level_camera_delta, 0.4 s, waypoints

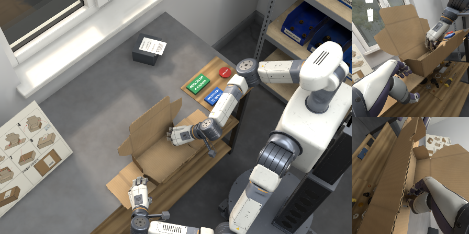R 25 1718 873, -22 83 51, -92 -1 -38, 0, tips 15 43 121, 22 54 124, 4 54 123, -12 54 120, -27 53 109. L -93 1723 635, 16 84 51, 27 46 -85, 60, tips 15 -9 124, 20 -84 126, 4 -84 125, -12 -84 122, -27 -83 111. Base. Camera 2538, 1 87 49, 100 -1 0

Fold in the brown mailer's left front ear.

R501517502499500496500t505530483i498482491m501492496r500498499l500499500 L520487522474482489490t500493500i501506500m500506500r500505500l499500498
